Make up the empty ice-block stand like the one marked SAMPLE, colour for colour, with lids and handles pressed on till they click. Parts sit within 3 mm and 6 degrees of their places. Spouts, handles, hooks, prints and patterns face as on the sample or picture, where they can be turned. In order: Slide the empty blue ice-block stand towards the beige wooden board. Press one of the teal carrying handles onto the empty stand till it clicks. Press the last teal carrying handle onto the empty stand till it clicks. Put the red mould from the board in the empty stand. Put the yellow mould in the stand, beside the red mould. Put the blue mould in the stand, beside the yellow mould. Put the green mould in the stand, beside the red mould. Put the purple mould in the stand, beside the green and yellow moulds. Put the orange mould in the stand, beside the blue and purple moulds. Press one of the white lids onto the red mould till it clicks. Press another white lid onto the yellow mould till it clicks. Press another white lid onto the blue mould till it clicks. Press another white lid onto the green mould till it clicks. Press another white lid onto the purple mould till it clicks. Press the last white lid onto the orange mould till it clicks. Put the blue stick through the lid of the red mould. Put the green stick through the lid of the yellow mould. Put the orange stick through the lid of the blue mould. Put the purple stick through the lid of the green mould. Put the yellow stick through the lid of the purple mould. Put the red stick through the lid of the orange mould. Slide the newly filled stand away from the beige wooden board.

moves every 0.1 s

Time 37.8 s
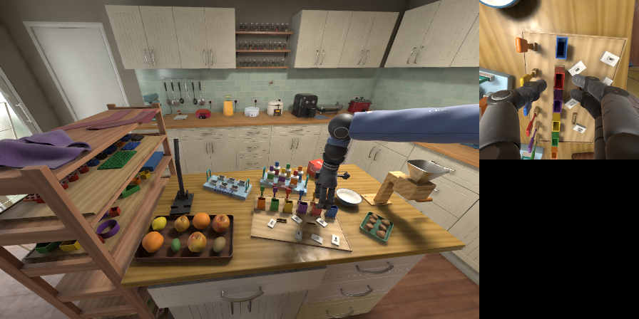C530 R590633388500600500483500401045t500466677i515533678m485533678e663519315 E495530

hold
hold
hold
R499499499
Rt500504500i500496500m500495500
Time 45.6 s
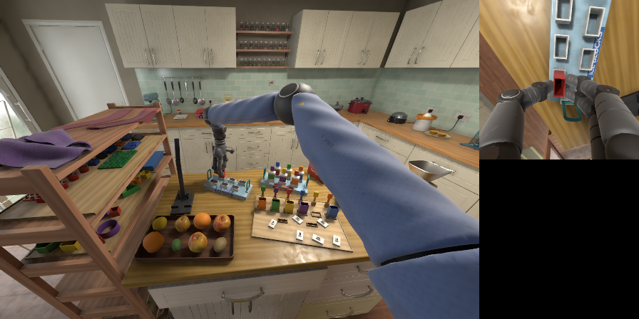C530 R470635453499600498462497408016t500481676i515519678m485519678e539523370 E495530

hold
Rt500506498i500495498m500494498
R499498499t500501500i500499500m500499500
R499497499t500499500i500501500m500501500
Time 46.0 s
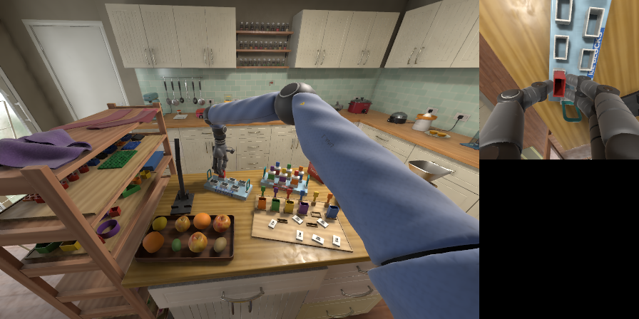C530 R470635453499600498462497408017t500480676i515519678m485519678e539523370 E495530

Rt500498500i500503500m500503500
Rt500497500i500504500m500504500
Rt500493500i500507500m500508500
Rt500488500i500511500m500512500
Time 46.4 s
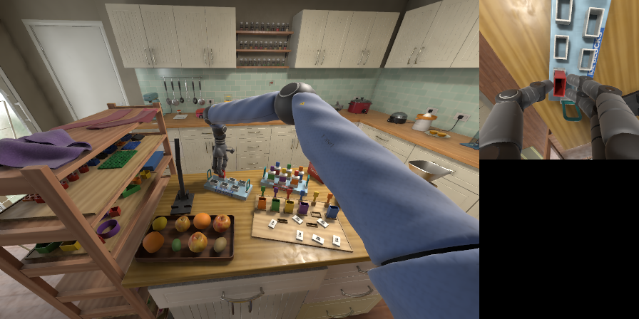C530 R470635453499600498462497408025t500476677i515523678m485523678e539523370 E495530

hold
hold
Ri500503500
hold
R498498498
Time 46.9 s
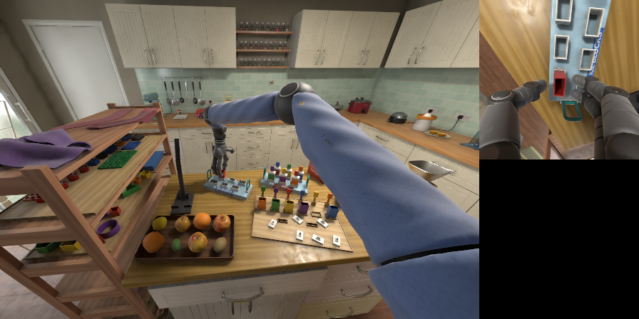C530 R470635453499600498462497408045t500466677i515533678m485533678e539523370 E495530

hold
R499499498
hold
hold
R500493498
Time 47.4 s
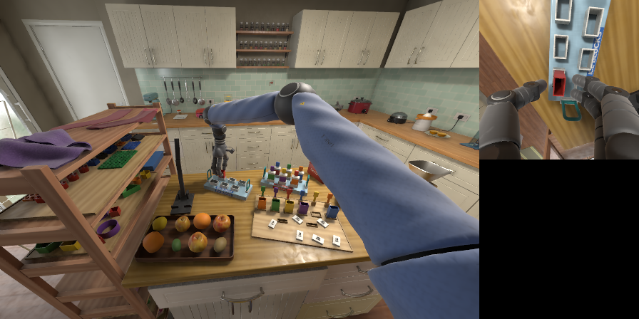C530 R470635453499600498462497408045t500466677i515533678m485533678e539523370 E495530

R502487497
R512483490
R524484481500499500500
R538487473500498500500
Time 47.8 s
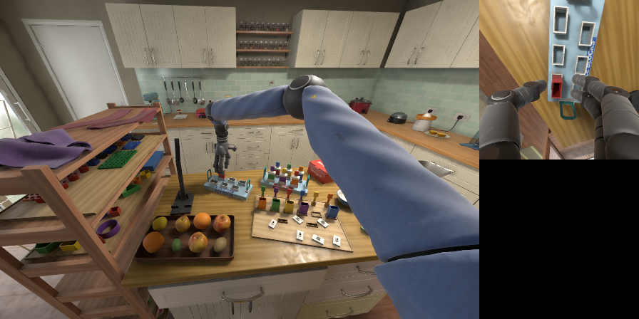C530 R475629449499600498462498407045t500466677i515533678m485533678e548517369 E495530

R546490468500497500500
R549493465500496500500e561486492
R549494464499496500500e559487489
R549496464499496499500e556489487
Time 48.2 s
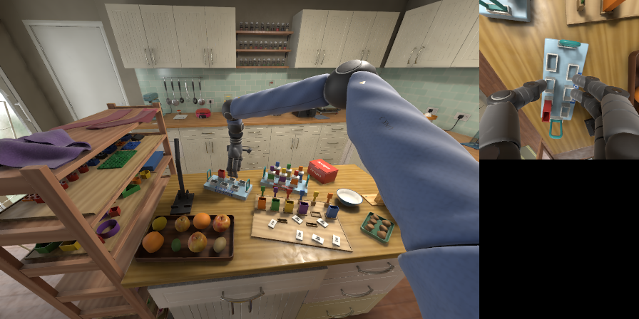C530 R495626436499600499467499406045t500466677i515533678m485533678e574509365 E495530

R550497464499496499500e555493486
R550498464499496499500e555496484
R550498464500496500500e554495481
R550499464500495500500
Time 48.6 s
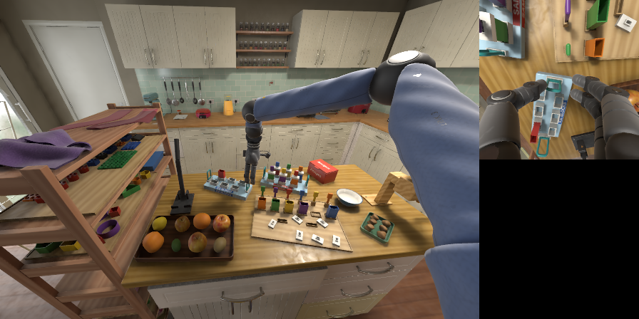C530 R516626421499600500473500404045t500466677i515533678m485533678e599506357 E495530

R549498464499495499500
R549499464499496499500
R549500465500496499500e549500473
R550503465500496499500e548502471
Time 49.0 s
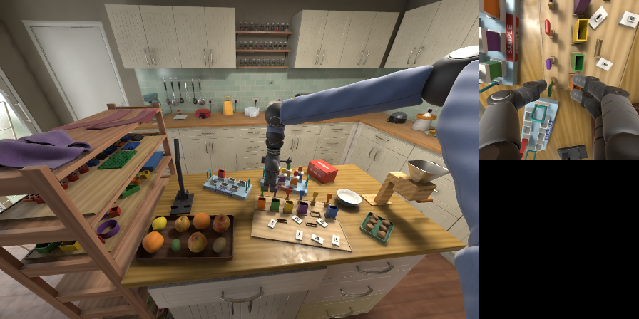C530 R538626406500600501479501402045t500466677i515533678m485533678e622504346 E495530

R548504466499497499500e546506472
R541509469499498499500e540510476
R532512476e531511481
R519514485499499499500e519511490
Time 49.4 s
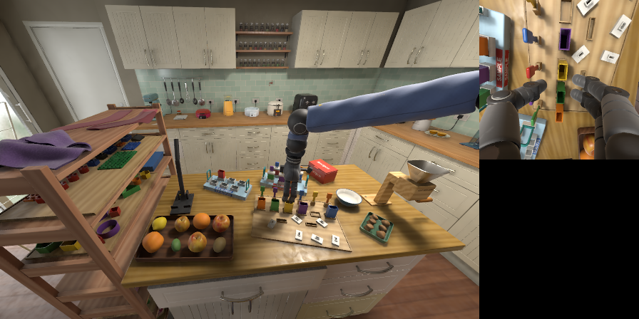C530 R555630394500600501483501402045t500466677i515533678m485533678e639507336 E495530

R509511493e509509497
R502506497
hold
R499498499500500500500
